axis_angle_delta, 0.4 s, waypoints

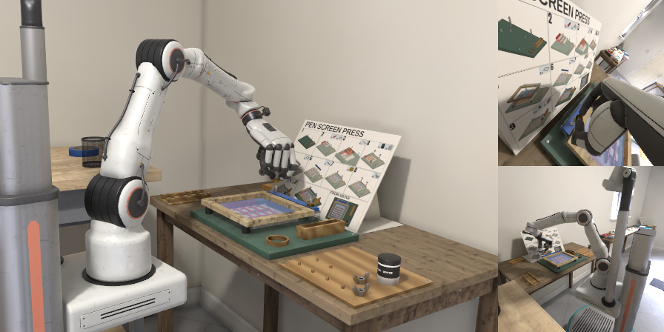R 624 58 89, -1 -4 -100, 13 -99 4, 4, tips 24 47 155, 26 82 157, 9 63 91, -14 60 81, -31 59 74. Base. Camera -494 -1095 455, 64 74 -20, 76 -65 3

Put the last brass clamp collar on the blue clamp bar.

position: 0.0 0.1 -0.1; rotation: 0.99 -0.05 0.11 0.8; gripper: 0.0; thumb: 0.1 0.5 -0.2; index: 0.1 -0.3 -0.1; middle: 0.0 0.0 0.0; ring: 0.0 0.0 0.0; little: 0.1 0.0 0.0
base: 0.0 0.0 0.0
